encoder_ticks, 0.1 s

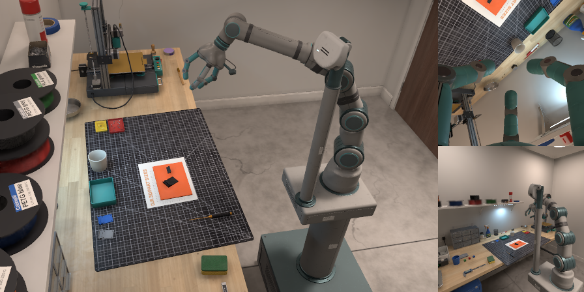R joints -67 7 10 61 15 72 -40, 277 609 447, -2 56 -83, -27 79 55, 54, tips 0 -37 179, 32 18 179, -32 19 179. Camera -1205 845 1379, 74 -18 -64, -20 -98 4
1286,2126,2159,2738,2214,2863,1596,54,0,-37,179,32,18,179,-32,19,179

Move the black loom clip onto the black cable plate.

1271,2177,2177,2728,2197,2845,1532,54,0,-37,179,32,19,179,-32,18,179
